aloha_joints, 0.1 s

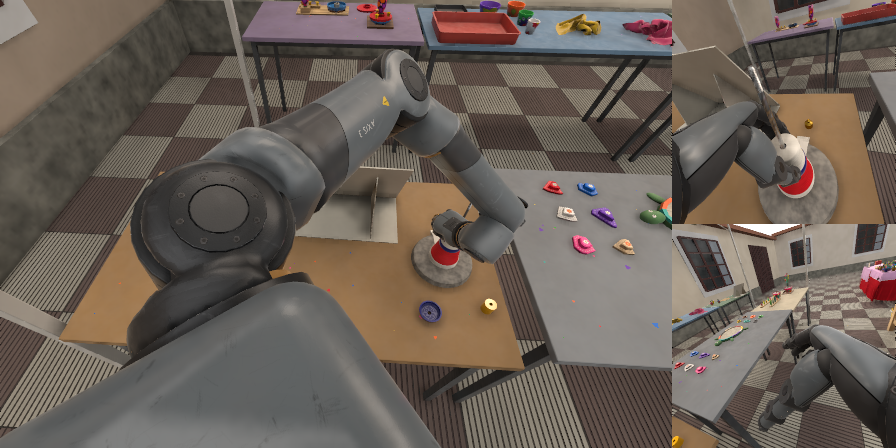R joints -39 39 36 130 -108 46 -141, 422 -349 373, 47 58 -67, 81 -58 6, 96, tips 17 -13 122, 29 106 124, 6 107 125, -18 107 121. L joints 80 44 -115 76 -124 66 -16, 607 280 132, 40 -2 -92, -6 -100 0, 46, tips 17 -14 124, 26 -76 125, 6 -77 125, -13 -40 67. Torso joints 789. Base. Head 56 52. Camera 91 63 777, 34 51 -79, 83 -55 0
[1.399, 0.776, -2.007, 1.326, -2.168, 1.155, -0.275, 0.48, 0.017, -0.014, 0.124, 0.026, -0.076, 0.125, 0.006, -0.077, 0.125, -0.013, -0.040, 0.067, -0.689, 0.676, 0.622, 2.263, -1.877, 0.796, -2.460, 1.00, 0.017, -0.013, 0.122, 0.029, 0.106, 0.124, 0.006, 0.107, 0.125, -0.018, 0.107, 0.121, 0.789, 0.000, 0.000, 0.000, 0.986, 0.908]

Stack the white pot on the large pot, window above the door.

[1.399, 0.776, -2.007, 1.325, -2.168, 1.155, -0.275, 0.42, 0.017, -0.020, 0.123, 0.025, -0.072, 0.125, 0.006, -0.074, 0.124, -0.013, -0.040, 0.067, -0.689, 0.676, 0.621, 2.263, -1.877, 0.796, -2.460, 1.00, 0.017, -0.013, 0.122, 0.029, 0.106, 0.124, 0.006, 0.107, 0.125, -0.018, 0.107, 0.121, 0.789, 0.000, 0.000, 0.000, 0.985, 0.908]
